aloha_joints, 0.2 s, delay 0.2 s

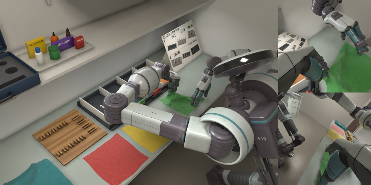R joints 93 88 -68 135 116 -57 -57, 439 -263 38, -1 7 -100, -3 100 7, 119, tips 21 -14 152, 30 130 154, 5 130 155. L joints 124 25 -93 108 92 -48 -6, 611 -179 62, 0 -3 -100, -3 100 -3, 0, tips 22 -51 153, 31 -66 155, 6 -62 154. Torso joints 310. Base. Camera -143 965 1131, 53 -57 -63, -72 -69 2
[2.158, 0.429, -1.625, 1.885, 1.605, -0.844, -0.108, 0.00, 0.022, -0.051, 0.153, 0.031, -0.066, 0.155, 0.006, -0.062, 0.154, 1.625, 1.542, -1.185, 2.358, 2.028, -1.002, -0.987, 1.00, 0.021, -0.014, 0.152, 0.030, 0.130, 0.154, 0.005, 0.130, 0.155, 0.310, 0.000, 0.000, 0.000]

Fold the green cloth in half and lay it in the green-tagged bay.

[2.158, 0.429, -1.625, 1.885, 1.605, -0.844, -0.107, 0.00, 0.024, -0.075, 0.143, 0.029, -0.049, 0.148, 0.006, -0.055, 0.150, 1.656, 1.470, -1.148, 2.382, 1.960, -1.043, -0.845, 0.82, 0.021, 0.000, 0.154, 0.030, 0.113, 0.155, 0.005, 0.116, 0.155, 0.310, 0.000, 0.000, 0.000]
